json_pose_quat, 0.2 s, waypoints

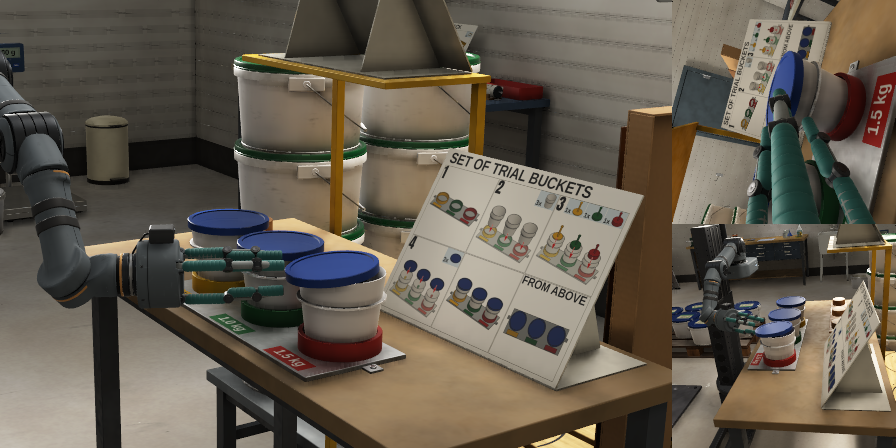R 372 -729 130, 88 -47 2, -40 -78 -49, 46. Base. Camera -442 -2096 606, 54 80 -25, 83 -56 2
{"arm": {"position": [0.372, -0.729, 0.130], "rotation": [0.009, -0.615, 0.335, -0.714], "gripper": 0.046}, "base": [0.000, 0.000, 0.000]}

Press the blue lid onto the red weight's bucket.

{"arm": {"position": [0.361, -0.723, 0.134]}}
